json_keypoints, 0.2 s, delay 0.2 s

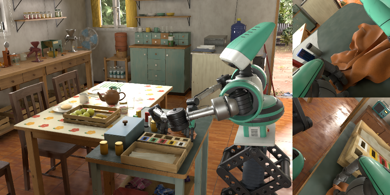R 341 -58 816, 1 0 -100, -5 100 0, 14, tips 15 33 124, 24 54 127, 7 70 126, -10 40 66, -22 39 60. L 514 -56 816, -1 -1 -100, -3 100 -1, 9, tips 15 -35 124, 24 -61 126, 7 -56 125, -10 -40 66, -21 -39 59. Base. Camera -79 1595 1594, 38 -88 -29, -92 -39 -2
{"right": {"points": [339.8, -57.8, 935.8, 342.2, -75.3, 815.9, 340.5, -41.0, 815.8], "thumb": [14.8, 32.9, 124.3], "index": [24.1, 54.0, 126.6], "middle": [6.6, 70.5, 125.6], "ring": [-10.3, 40.2, 65.9], "little": [-21.7, 38.7, 59.5]}, "left": {"points": [515.1, -54.8, 936.0, 513.8, -41.6, 815.8, 514.6, -70.3, 816.1], "thumb": [14.9, -34.7, 124.0], "index": [23.9, -61.3, 125.7], "middle": [6.5, -55.6, 125.2], "ring": [-9.7, -39.9, 65.7], "little": [-21.1, -39.4, 59.3]}, "base": [0.0, 0.0, 0.000]}

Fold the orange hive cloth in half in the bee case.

{"right": {"points": [340.3, -58.8, 933.3, 342.2, -71.9, 813.3, 341.0, -47.2, 813.2], "thumb": [14.8, 38.6, 124.4], "index": [24.0, 47.1, 124.5], "middle": [6.6, 70.7, 125.7], "ring": [-10.4, 40.3, 66.0], "little": [-21.4, 38.6, 59.5]}, "left": {"points": [515.7, -53.9, 932.9, 514.4, -44.1, 812.9, 515.0, -64.1, 813.0], "thumb": [15.0, -40.6, 124.0], "index": [23.9, -60.4, 125.7], "middle": [6.6, -47.5, 125.3], "ring": [-9.9, -40.1, 65.9], "little": [-21.7, -39.5, 59.8]}, "base": [0.1, -0.1, 0.000]}
